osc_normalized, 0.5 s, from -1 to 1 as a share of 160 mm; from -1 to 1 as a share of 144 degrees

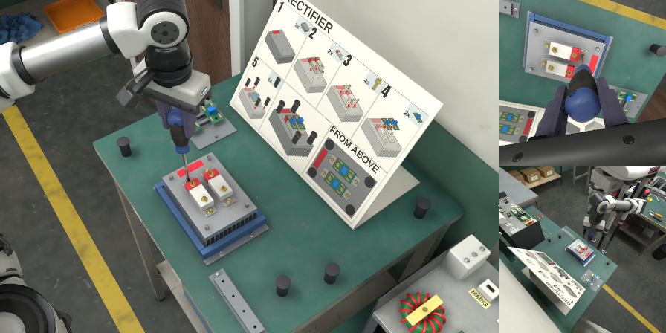R 540 302 236, -1 1 -100, -66 75 1, 33. Base. Camera 429 -288 906, 23 55 -80, 93 -38 0

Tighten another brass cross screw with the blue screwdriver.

[0.000, 0.012, 0.038, -0.003, 0.001, -0.175, 0.56, 0.000, 0.000, 0.000]
